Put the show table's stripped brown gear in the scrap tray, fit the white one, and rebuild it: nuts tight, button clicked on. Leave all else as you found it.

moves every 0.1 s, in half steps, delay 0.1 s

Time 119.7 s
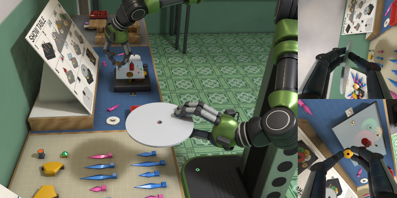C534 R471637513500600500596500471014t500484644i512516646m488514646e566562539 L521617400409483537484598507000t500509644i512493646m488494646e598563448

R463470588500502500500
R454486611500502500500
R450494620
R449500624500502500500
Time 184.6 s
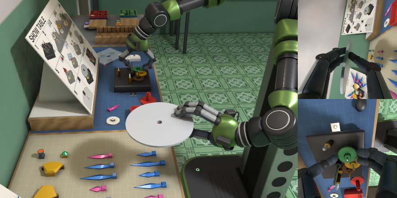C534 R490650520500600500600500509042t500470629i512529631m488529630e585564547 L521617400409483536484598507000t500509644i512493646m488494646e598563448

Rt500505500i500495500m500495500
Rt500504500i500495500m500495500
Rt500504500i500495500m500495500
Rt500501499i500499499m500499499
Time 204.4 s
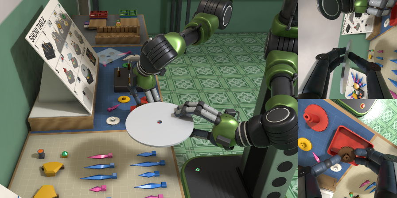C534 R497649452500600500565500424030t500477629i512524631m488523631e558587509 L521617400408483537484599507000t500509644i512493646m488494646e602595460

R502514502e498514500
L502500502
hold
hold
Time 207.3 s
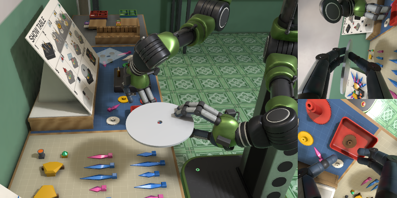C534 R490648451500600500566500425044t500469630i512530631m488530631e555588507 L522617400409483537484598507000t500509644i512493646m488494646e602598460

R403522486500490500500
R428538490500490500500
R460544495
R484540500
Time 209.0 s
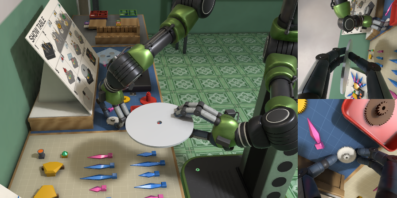C534 R472661448500600500571500430044t500469630i512530631m488530631e538572495 L521617400409483537484598507000t500509644i512493646m488494646e602598460

Ri500495500m500495500
Rt500505500i500495500m500495500
Rt500505500i500495500m500495500
Rt500505500i500495500m500495500
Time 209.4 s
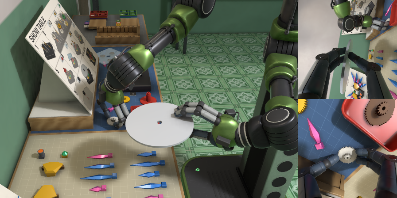C534 R472661448500600500571500430034t500474630i512525631m488525631e538572495 L521617400409483537484598507000t500509644i512493646m488494646e602598460

Rt500500499i500498500m500499500
Rt500503498i500498498m500498498
Rt500505498i500497498m500496498
Rt500506498i500496498
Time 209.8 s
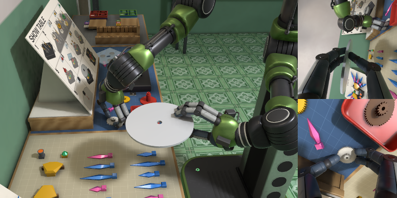C534 R472661448500600500571500430031t500476629i512524631m488524631e539572495 L521617400409483537484598507000t500509644i512493646m488494646e602598460

Rm500496498
Rt500506498i500495498m500495498
hold
Rt500507497i500494498m500494498
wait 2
R502498502
R502494502e496492499
R502488502e496486499 L502500502
R502480502e497478497 Le499482496
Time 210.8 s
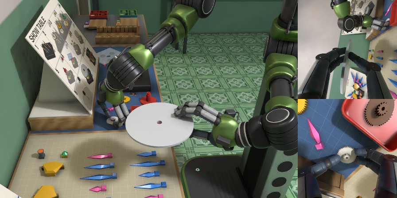C534 R472661448500600500571500430030t500477629i512524631m488524631e539572495 L521617400409483537484598507000t500509644i512493646m488494646e602598460

R502474502e497472497 Le499476496
R502468502e497466497 Le497472493
R502462502e497460497 Le497466493
R502456502e496454499 Le498460491
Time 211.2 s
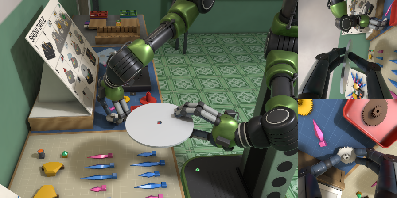C534 R472657448500600500571500430030t500477629i512524631m488524631e538569495 L521618400409482537484598507000t500509644i512493646m488494646e602594460

R502452502e498450500 Le496456489
R502448502e498446500 Le497452487
R503444503e498444500 Le495450487
R503442503e498442498 Le495448485
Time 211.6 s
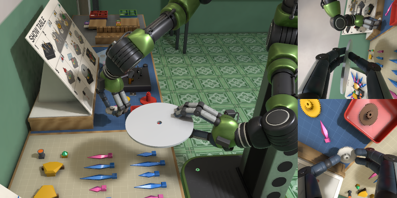C534 R472649448500600500571500430030t500477629i512524631m488524631e538561495 L521618400409482537484598507000t500509644i512493646m488494646e601587458

R503442503e498440498 Le496448483
R502442502e497440497 Le494448480
R502442502e497440497 Le494450480
R502444502e497442497 Le494450480
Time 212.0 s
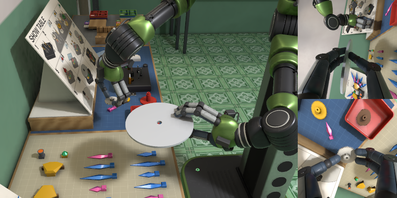C534 R472641448500600500571500430030t500477629i512524631m488524631e538552495 L521618400409482537484598507000t500509644i512493646m488494646e600579455

R502446502e497444497 Le493452478
R502450502e497448497 Le493456478
R502452502e498452500 Le494458480
R503458503e498458500 Le494464482
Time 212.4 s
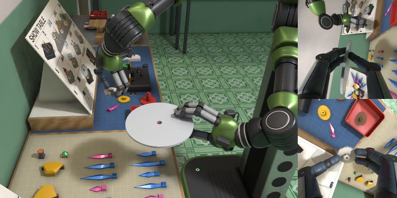C534 R472632448500600500571500430030t500477629i512524631m488524631e538543495 L521618400409482537484598507000t500509644i512493646m488494646e599570452

R503464503e498464500 Le496468483
R503470503e498470498 L502496502e495474487
R502476502e497476497 Le496480489
R502482502e497482497
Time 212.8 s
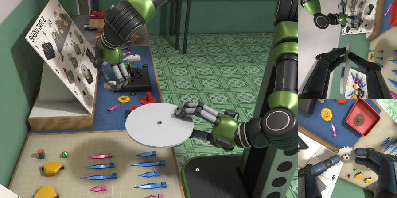C534 R472625448500600500571500430030t500477629i512524631m488524631e538537495 L521618400409482537484598507000t500509644i512493646m488494646e598565449

hold
hold
hold
R503498505500498500500
R509498523500490500500
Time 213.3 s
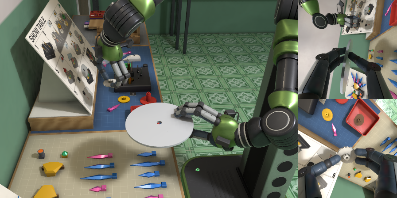C534 R472624448500600500571500430030t500477629i512524631m488524631e538535495 L521618400409483536484598507000t500509644i512493646m488494646e598563448

R516498545500482500500
R527498578500474500500 L503496503
R536498605502470502500
R543498627502470502500
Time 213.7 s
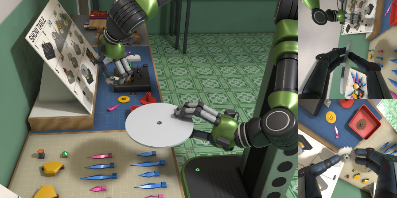C534 R473624452500600500575500434030t500477629i512524631m488524631e544544503 L521618400409483536484598507000t500509644i512493646m488494646e598563448

R547498636502470502500
R548498640502470502500
R548498640502470502500
R548498640502468500500
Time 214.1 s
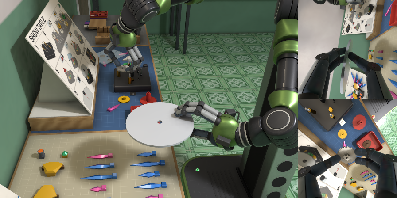C534 R481624475499600500587501450030t500477629i512524631m488524631e560558524 L522617400409483536484598507000t500509644i512493646m488494646e598563448

R546502638502470500500
R545520627500470502500
R540544612500470502500
R528572576502470502500
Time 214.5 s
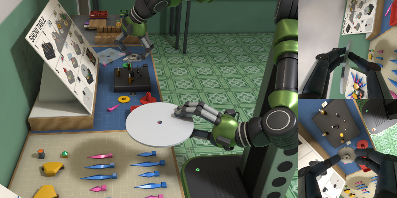C534 R489625497498600501594502466030t500477629i512524631m488524631e576563541 L522617400409483537484598507000t500509644i512493646m488494646e598563448

R517588543502474502500
R508582518502482502500
R505566507
R502538500
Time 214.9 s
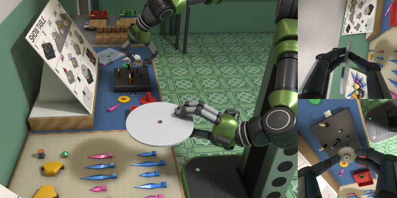C534 R492638507497600501598503481030t500477629i512524631m488524631e583564546 L522617401409483537484598507000t500509644i512493646m488494646e598563448

R502518500
hold
hold
hold
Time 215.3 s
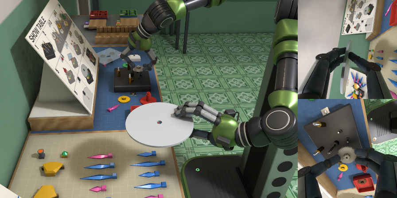C534 R492643507497600501598503483030t500477629i512524631m488524631e583564546 L521617400409483537484598507000t500509644i512493646m488494646e598563448

hold
R502504500
R502510500
R502514500
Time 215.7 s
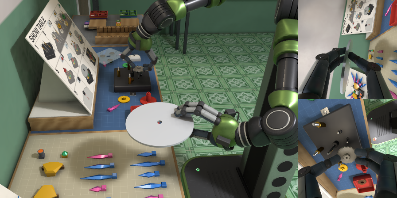C534 R492643507497600501598503483030t500477629i512524631m488524631e583564546 L521617400409483536484598507000t500509644i512493646m488494646e598563448

R500516500498500500500 L502498500
hold
hold
hold
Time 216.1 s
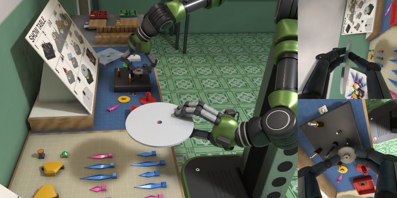C534 R492646507497600500598503483030t500477629i512524631m488524631e582564545 L521617400409483536484598507000t500509644i512493646m488494646e598563448

hold
R502510500
R502522500
R502532500
R502534500
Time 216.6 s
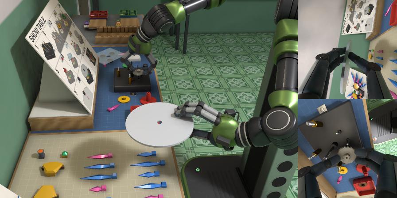C534 R492647507497600500598503483030t500477629i512524631m488524631e581564545 L521617400409483536484598507000t500509644i512493646m488494646e598563448

R503530503
R503522503t500506497i500495498m500495498
R502512502t500502499i500498499m500498499
Rt500499500i500501500m500501500
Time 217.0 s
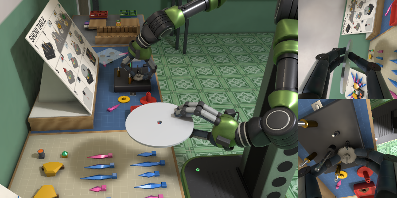C534 R492652507497600500598503483030t500477629i512524631m488524631e580564544 L521617400409483536484598507000t500509644i512493646m488494646e598563448

Rt500498500i500502500m500502500
R502500500t500496500i500504500m500504500
Rt500495500i500505500m500504500
Rt500496501
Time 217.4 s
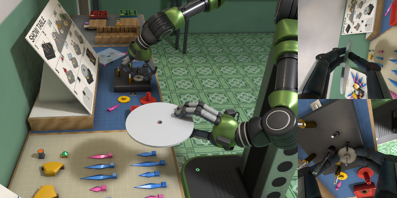C534 R492653507497600500598503483034t500475629i512525631m488526631e580564544 L521617400409483536484598507000t500509644i512493646m488494646e598563448

Rm500502500
hold
Rt500499500
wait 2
R502478502
R502456502t500499500i500501500m500501500
